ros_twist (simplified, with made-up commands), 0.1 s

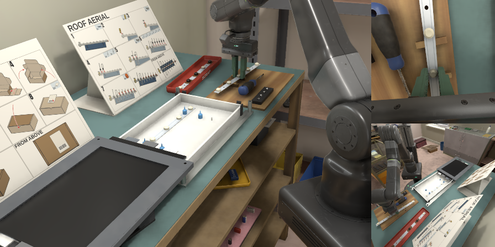R 674 -32 32, 0 0 -100, 83 56 0, 17. Base. Camera -507 599 549, 83 -30 -47, -36 -93 -4

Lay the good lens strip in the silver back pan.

twist: {linear: {x: 0.002, y: 0.004, z: 0.099}, angular: {x: 0.00, y: 0.00, z: 0.00}}
gripper: {position: 0.014}
cmd_vel: {linear: {x: 0.000, y: 0.000}, angular: {z: 0.00}}
